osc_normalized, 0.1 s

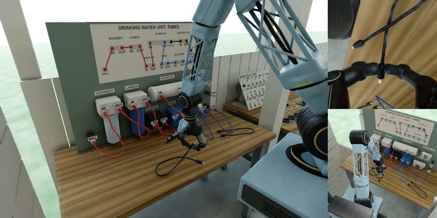R 526 29 85, 3 -12 -99, 97 26 0, 8, tips 0 -18 157, 30 126 155, 0 13 159, -30 127 155. Base. Camera 8 627 636, 71 -58 -39, -64 -76 -3

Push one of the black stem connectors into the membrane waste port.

[-0.036, 0.003, 0.137, -0.001, 0.003, 0.141, 1.00, 0.000, 0.000, 0.000, 0.000, 0.000, 0.000, 0.000, 0.000, 0.000, 0.000, 0.000, 0.000, 0.000, 0.000, 0.000]
